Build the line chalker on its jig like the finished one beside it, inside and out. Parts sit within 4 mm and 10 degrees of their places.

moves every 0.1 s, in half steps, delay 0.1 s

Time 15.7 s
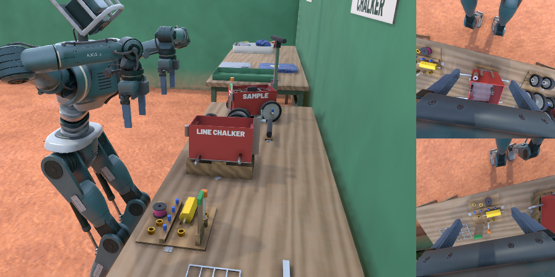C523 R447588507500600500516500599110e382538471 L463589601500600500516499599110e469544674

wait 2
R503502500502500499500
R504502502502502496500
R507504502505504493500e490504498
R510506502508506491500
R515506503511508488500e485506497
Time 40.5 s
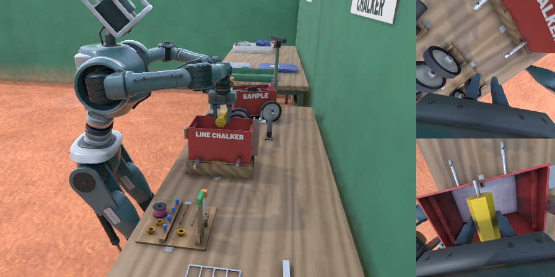C523 R517623599499600499599501483046e496558528 L510628664505600492414500449024e447566710

R501514492497500503500
R500516494
R499522498498500501500
R499530498
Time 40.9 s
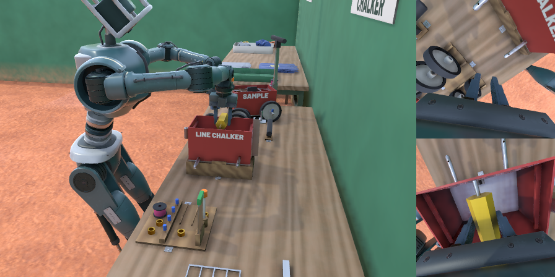C523 R517625597497600498599502483046e496559528 L510628664505600492414500449024e447566710

R499542498
R502552499
R500560500
R502562499
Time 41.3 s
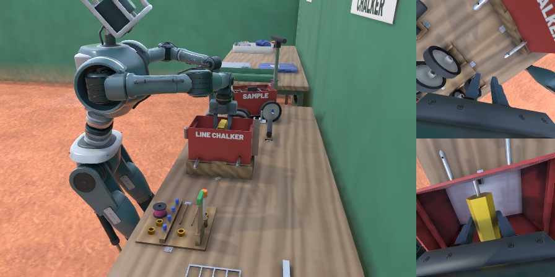C523 R517634597497600497599503483046e496563528 L510628664505600492414500449024e447566710

R499560498
R499552498e498522504
R499542498e498516504
R502530499
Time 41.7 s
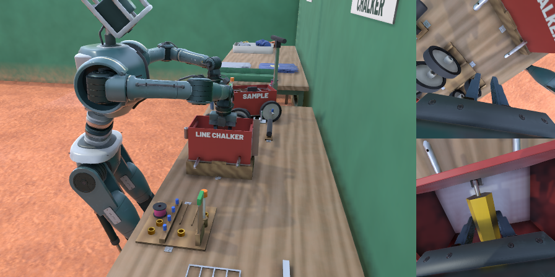C523 R517648597497600498599503483046e496571530 L510628664505600492414500449024e447567710

R502522499
R503518497
R505512496
R505508496
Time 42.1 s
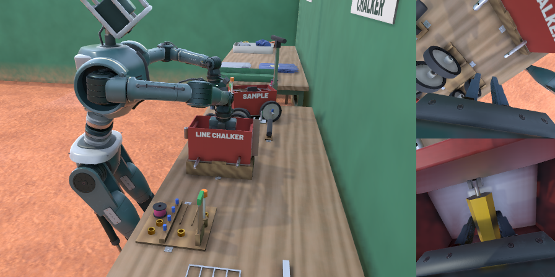C523 R517652597496600498599503483046e496573531 L510628664505600492414500449024e447567710

hold
hold
hold
R500500500500500500500
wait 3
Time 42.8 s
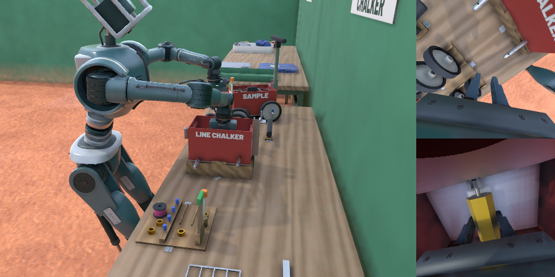C523 R517653597496600498599503484046e496573531 L510628664505600492414500449024e447567710

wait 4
R500500500500500500510
hold
hold
hold
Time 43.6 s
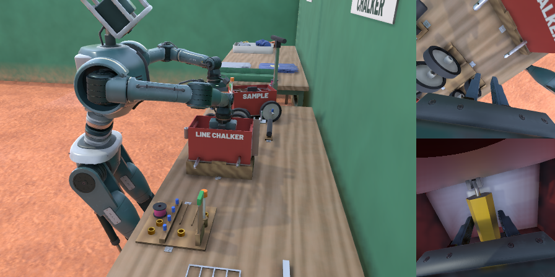C523 R517653597496600498599503484056e496573531 L510628664505600492414500449024e447567710

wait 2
R502494499
R503486497499500498500
R504468499
R501452502
